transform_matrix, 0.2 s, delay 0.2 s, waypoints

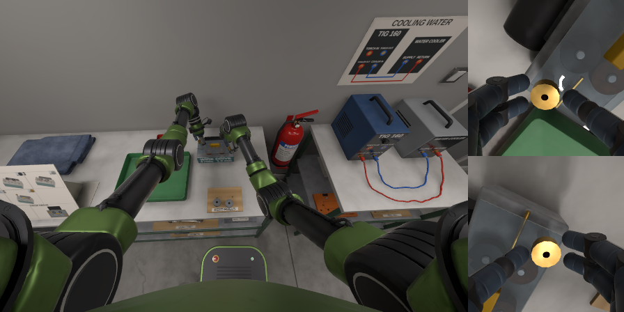R 650 24 963, -7 -5 -100, -82 -57 9, 31, tips 0 -24 145, 12 23 146, -12 23 146. L 695 190 965, 7 5 -100, -84 -54 -9, 31, tips 0 24 145, 12 -23 147, -12 -23 147. Base. Head 0 57. Camera 106 1 1724, 54 0 -84, 0 -100 0
right matrix: 0.575 -0.816 -0.069 0.650 -0.818 -0.572 -0.052 0.024 0.003 0.086 -0.996 0.963; gripper: 0.031; thumb: 0.000 -0.024 0.145; index: 0.012 0.023 0.146; middle: -0.012 0.023 0.146
left matrix: 0.541 -0.838 0.074 0.695 -0.841 -0.539 0.052 0.190 -0.004 -0.090 -0.996 0.965; gripper: 0.031; thumb: 0.000 0.024 0.145; index: 0.012 -0.023 0.147; middle: -0.012 -0.023 0.147
base: 0.000 0.000 0.000
head: 0.001 0.996

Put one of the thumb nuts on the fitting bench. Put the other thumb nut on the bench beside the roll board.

right matrix: 0.582 -0.810 -0.072 0.649 -0.813 -0.580 -0.054 0.024 0.002 0.090 -0.996 0.963; gripper: 0.022; thumb: 0.000 -0.019 0.145; index: 0.012 0.020 0.147; middle: -0.012 0.018 0.146
left matrix: 0.548 -0.834 0.072 0.695 -0.837 -0.545 0.055 0.191 -0.006 -0.091 -0.996 0.965; gripper: 0.019; thumb: 0.000 0.019 0.145; index: 0.012 -0.017 0.147; middle: -0.012 -0.017 0.146
head: -0.002 0.994
